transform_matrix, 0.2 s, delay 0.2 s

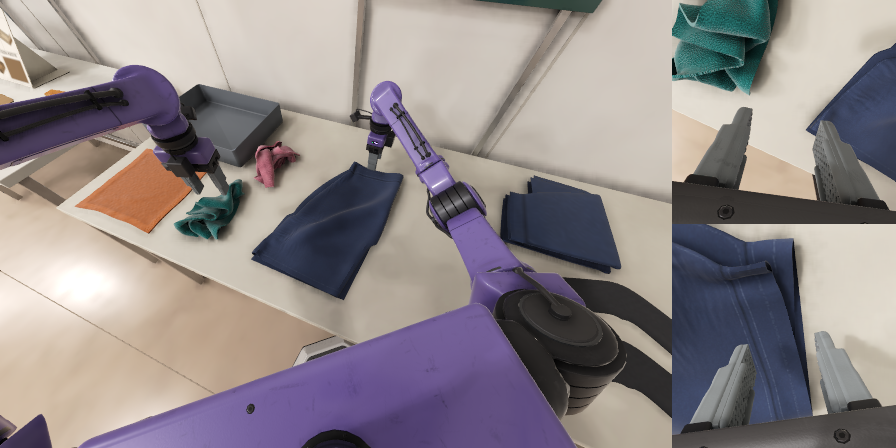R 649 -322 883, 1 0 -100, 77 -64 1, 50. L 548 154 1013, 0 0 -100, -34 -94 0, 51. Base. Head -17 57. Camera 117 -21 1415, 52 -16 -84, -29 -96 0
right matrix: 0.642 0.767 0.009 0.649 0.767 -0.642 -0.002 -0.322 0.004 0.008 -1.000 0.883; gripper: 0.050
left matrix: 0.940 -0.341 0.001 0.548 -0.341 -0.940 0.001 0.154 0.000 -0.002 -1.000 1.013; gripper: 0.051
base: 0.000 0.000 0.000
head: -0.299 1.000

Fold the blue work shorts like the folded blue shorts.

right matrix: 0.976 0.217 0.006 0.650 0.217 -0.976 -0.005 -0.322 0.005 0.006 -1.000 0.882
left matrix: 0.940 -0.341 0.001 0.548 -0.341 -0.940 0.001 0.154 0.000 -0.001 -1.000 1.012
